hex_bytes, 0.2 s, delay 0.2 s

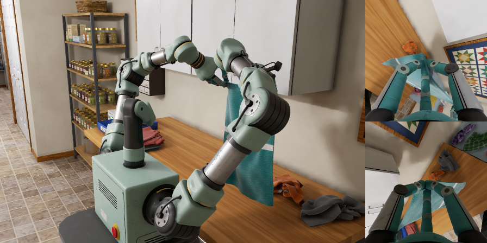R 300 225 1130, 69 57 45, -48 82 -31, 0, tips 0 -10 148, 5 3 147, -5 6 147. L 165 224 1337, 69 57 45, 47 -82 32, 0, tips 0 9 147, 5 -6 146, -5 -5 147. Base. Camera 765, 0 28 96, 100 -1 0

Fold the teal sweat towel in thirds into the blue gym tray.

7F87FE803800800800CFD800800800800800800800800800808801805800800800D408008008008008008008008008008159F5800
